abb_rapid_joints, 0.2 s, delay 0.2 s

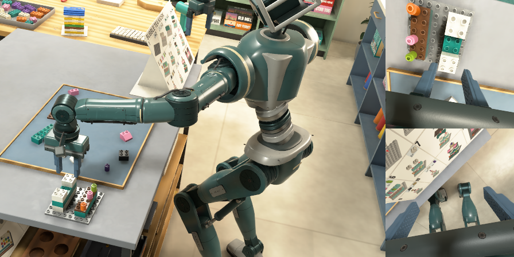R joints 116 26 -91 98 -66 97 -106, 411 -67 249, 0 0 -100, 0 -100 0, 110. L joints 69 112 -80 71 -80 84 -100, 174 732 88, -1 -1 -100, 86 51 -1, 42. Torso joints 315. Base. Camera -686 1328 979, 49 -66 -57, -74 -66 13
T_ROB_R: MoveAbsJ [115.6,26.0,-91.0,98.3,-65.7,96.6,-106.5], vmax, fine, tool0;
T_ROB_R: g_MoveTo 110.0;
T_ROB_L: MoveAbsJ [68.7,111.5,-80.1,70.9,-79.5,83.8,-100.2], vmax, fine, tool0;
T_ROB_L: g_MoveTo 42.3;
Set_torso [315.3];
Set_base [0.0,0.0,0.0];

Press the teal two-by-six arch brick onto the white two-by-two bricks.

T_ROB_L: MoveAbsJ [65.8,101.7,-69.2,71.5,-84.5,89.3,-94.2], vmax, fine, tool0;
T_ROB_L: g_MoveTo 43.9;
